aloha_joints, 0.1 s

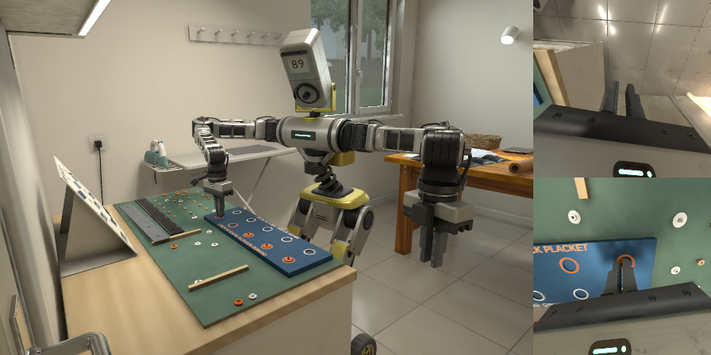R joints 97 36 -106 106 -88 76 -112, 420 -126 841, 0 0 -100, 2 -100 0, 5. L joints 100 71 -94 57 90 -96 -34, 434 590 931, 0 0 -100, 32 95 0, 14. Torso joints 338. Base. Camera 1042 791 1245, -66 -71 -25, -72 69 -4
[1.744, 1.245, -1.648, 0.987, 1.572, -1.674, -0.587, 0.12, 1.688, 0.629, -1.858, 1.851, -1.539, 1.330, -1.953, 0.04, 0.338, 0.000, 0.000, 0.000]

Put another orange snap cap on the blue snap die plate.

[1.744, 1.243, -1.648, 0.985, 1.572, -1.675, -0.587, 0.12, 1.683, 0.623, -1.862, 1.845, -1.541, 1.331, -1.951, 0.00, 0.338, 0.000, 0.000, 0.000]
